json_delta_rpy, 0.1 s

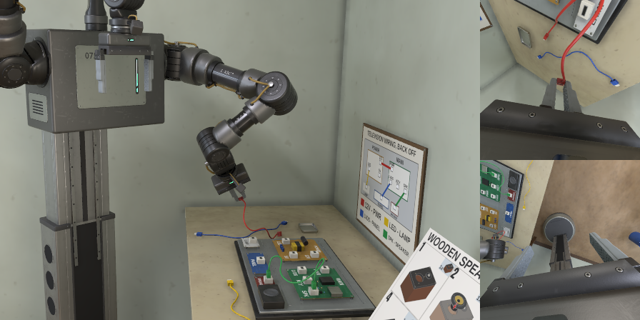R 373 -102 545, 0 0 -100, 0 -100 0, 110. L 239 395 164, -23 63 -74, -56 -71 -43, 15. Base. Camera 1452 -747 640, -71 67 -21, 68 73 2

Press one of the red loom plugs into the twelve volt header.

{"left": {"position": {"x": 15.6, "y": -2.1, "z": 2.2}, "rotation": {"roll": 0.6, "pitch": -6.8, "yaw": 3.7}, "grip": 0.00}}
